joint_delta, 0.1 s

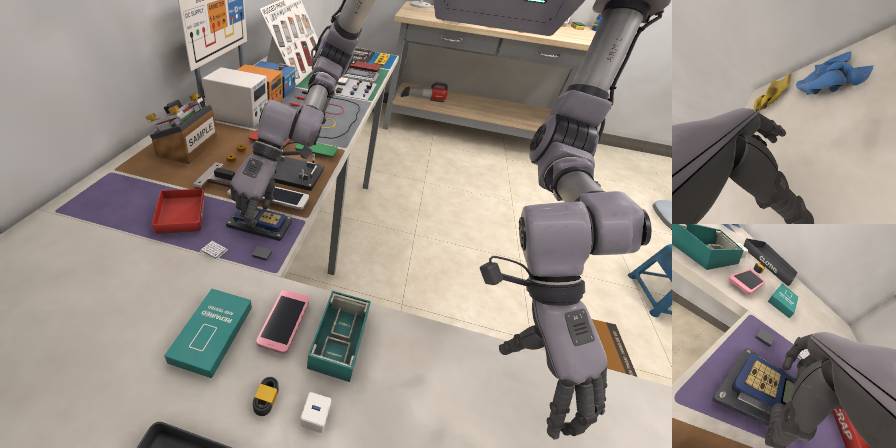R joints -26 24 109 6 -46 20, 349 -400 24, 1 -5 -100, 99 -11 2, 30, tips 15 15 109, 24 78 110, 5 44 75, -11 40 66, -27 38 60. L joints 25 -8 78 152 72 -144, 619 152 97, 1 0 -100, -83 -55 -1, 96, tips 15 12 123, 26 -105 124, 5 -106 125, -16 -106 122, -40 -102 103. Torso joints 597. Base. Camera 942 -80 585, -74 -17 -65, -29 96 8

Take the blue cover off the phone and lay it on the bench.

R505492486497509493501t500499499i500500500m500499500r500500500l500500500 L500500499500500500500
